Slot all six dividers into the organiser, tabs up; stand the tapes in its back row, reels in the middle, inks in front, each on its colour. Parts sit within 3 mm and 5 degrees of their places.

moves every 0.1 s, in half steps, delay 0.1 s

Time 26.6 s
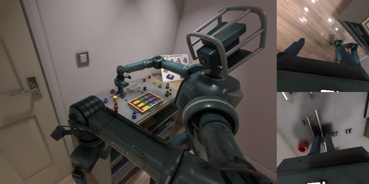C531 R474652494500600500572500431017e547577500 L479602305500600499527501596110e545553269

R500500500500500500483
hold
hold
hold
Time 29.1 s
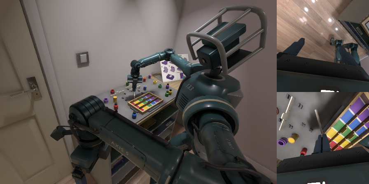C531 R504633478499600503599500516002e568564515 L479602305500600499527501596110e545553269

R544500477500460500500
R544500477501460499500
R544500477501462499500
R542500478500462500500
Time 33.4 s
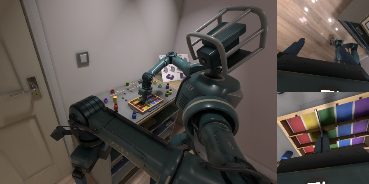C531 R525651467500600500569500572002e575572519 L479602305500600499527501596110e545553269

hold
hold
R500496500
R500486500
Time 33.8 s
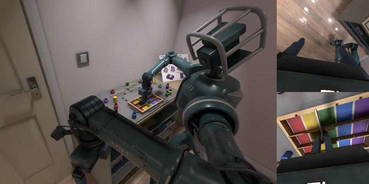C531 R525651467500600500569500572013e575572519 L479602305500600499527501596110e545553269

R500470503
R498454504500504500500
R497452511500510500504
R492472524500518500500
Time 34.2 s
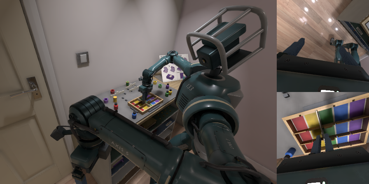C531 R525644468499600500571500571013e577570519 L479602305500600499527501596110e545553269

R487490536500528500500
R485500546500534500500
R483500550500538500500
R485500552500540500500
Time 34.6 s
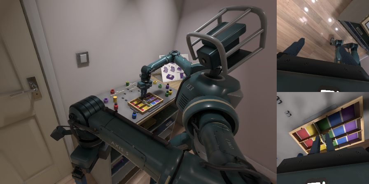C531 R522641477499600500584501554017e581569521 L479602305500600499527501596110e545553269

R483500550500540500500
R482502551501538499500e507496502
R482502551501538499500
R482500551500538500500
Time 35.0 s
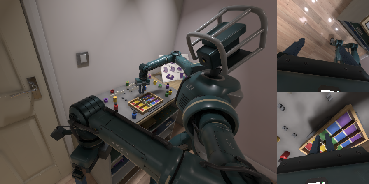C531 R518641488500600500596500527017e584570522 L479602305500600499527501596110e545553269

R485500552500540500500
R483500550500540500500
R483500550501538501500
R483500550501538501500
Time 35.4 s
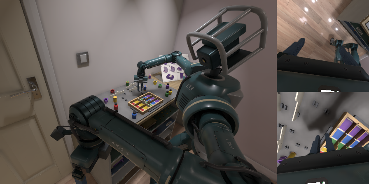C531 R515641499500600500600500497017e585570522 L479602305500600499527501596110e545553269

R483500550500538500500
R482500551500538500500
R482500551500540500500
R483500550500540500500
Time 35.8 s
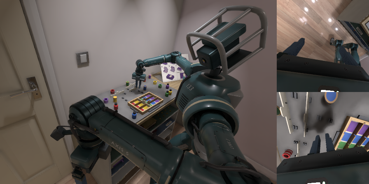C531 R511641510500600500595500468017e584571522 L479602305500600499527501596110e545553269

R483500550501538501500e486496496
R483500550503538500500e485494495
R483502547500536500500e485498495
R487510539500530500500
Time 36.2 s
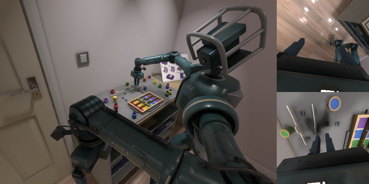C531 R507641521500600500582500442017e582570521 L479602305500600499527501596110e545553269

R491516529500522500500
R495518518500512500500
R497514508501506501500
hold
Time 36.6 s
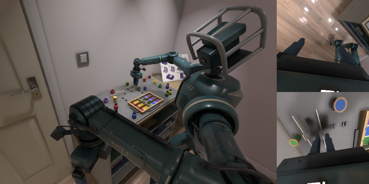C531 R505645526500600499572500431017e579572520 L479602305500600499527501596110e545553269

R500502500
hold
hold
R500508500
R500518500
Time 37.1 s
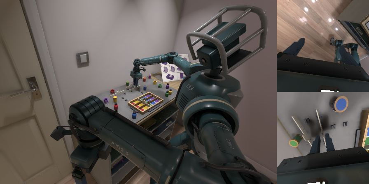C531 R505646526500600500572500431017e578572520 L479602305500600499527501596110e545553269

R499528501
R499534501
R500526500
R500512500
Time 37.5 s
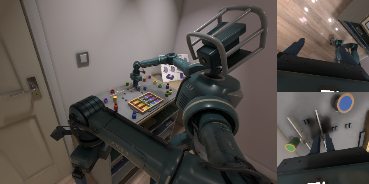C531 R505652527500600500572500431017e577574520 L479602305500600499527501596110e545553269

R500504500
hold
R500500500500498500483
hold
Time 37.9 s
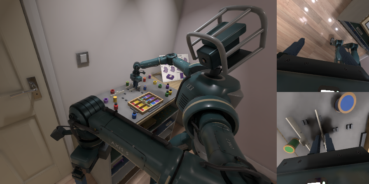C531 R505652527500600500572500431017e577575520 L479602305500600499527501596110e545553269

hold
hold
hold
hold
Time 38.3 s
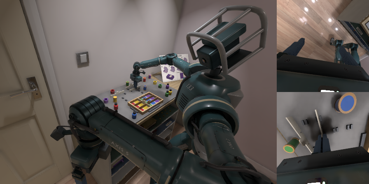C531 R505652527500600500573500431002e577575520 L479602305500600499527501596110e545553269

R500486500
R501470499
R502442496500498500500
R505426493499494499500
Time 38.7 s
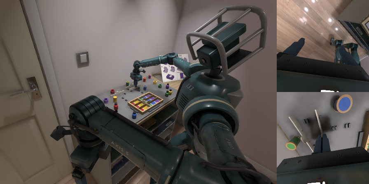C531 R505646526499600500573501432002e579573520 L479602305500600499527501596110e545553269

R509434483500484497500
R516456470501474499500
R520478463500468500500
R523494460500464500500
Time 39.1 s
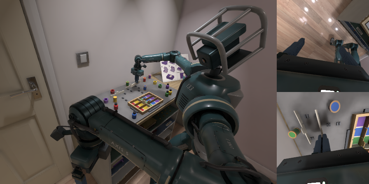C531 R508635522500600501582501443002e582570521 L479602305500600499527501596110e545553269

R523502457501462499500e520494504
R525500456501462499500
R525500456499462499500
R525500459499460499500
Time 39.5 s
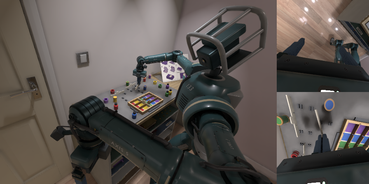C531 R513635512500600502595500468002e587569522 L479602305500600499527501596110e545553269

R523500457500460500500
R525500456500462500500
R525500456500462500500
R523500457501462499500
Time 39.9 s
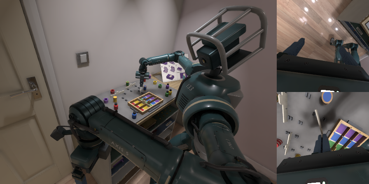C531 R519635503500600502600500498002e590569523 L479602305500600499527501596110e545553269

R525500456501460499500
R523500457500462500500
R523500457500462500500e506494500
R525500456500460500500
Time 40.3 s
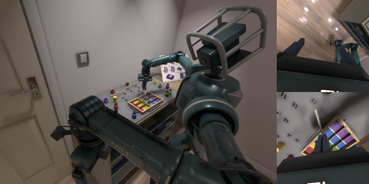C531 R524635494499600503596500527002e592570523 L479602305500600499527501596110e545553269

R523500457500462500500
R523502457500462500500
R523500457500462500500
R523500457500464500500
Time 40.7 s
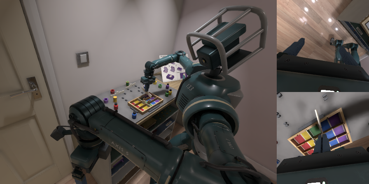C531 R529635484498600503584500554002e593569523 L479602305500600499527501596110e545553269

R520504466500468500500
R516510472500474500500
R509524483500486500500
R506538492500494500500
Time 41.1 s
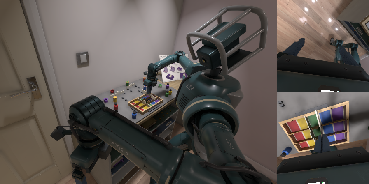C531 R533637477497600503570500571002e592570523 L479602305500600499527501596110e545553269

R503536497
R500522500
hold
R500502500
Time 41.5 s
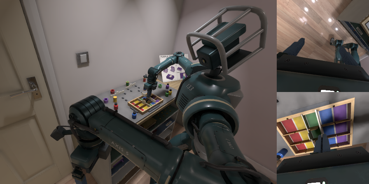C531 R534643477497600503569500572002e591572523 L479602305500600499527501596110e545553269

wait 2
R500502500
R500504500501500501500
R500506500
R500508500
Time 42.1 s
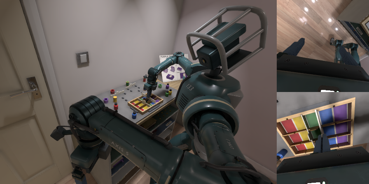C531 R534644476496600503569500572002e591572523 L479602305500600499527501596110e545553269

R500508500
R501506499e496494498
R503506497
R501506499499500499500
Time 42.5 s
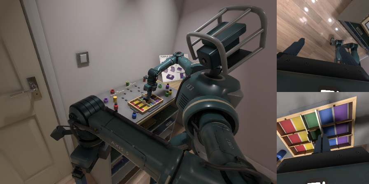C531 R534645476496600504569500572002e590572523 L479602305500600499527501596110e545553269

R500510500497500497500
R499512501497500497500
R499512501497500497500
R499512501497500497500
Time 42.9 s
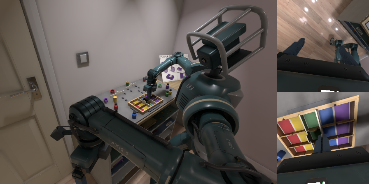C531 R534647476498600502569500572002e590572523 L479602305500600499527501596110e545553269

R500514503
R501514501499500499500
R500512500
R500512500
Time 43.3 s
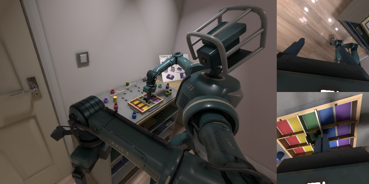C531 R534650476500600500569500572002e589573523 L479602305500600499527501596110e545553269

R500510500
R500510500
R500508500
hold
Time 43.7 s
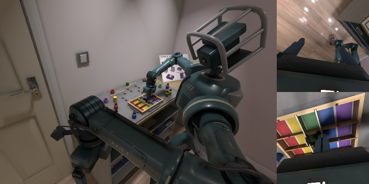C531 R534651476500600500569500572002e589573523 L479602305500600499527501596110e545553269

hold
R500500500
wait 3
R500500500500500500511
hold
hold
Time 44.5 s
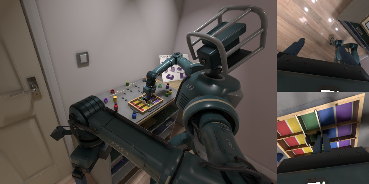C531 R534651476500600500569500572010e589573523 L479602305500600499527501596110e545553269

hold
R500496500
R500486500
R500474500
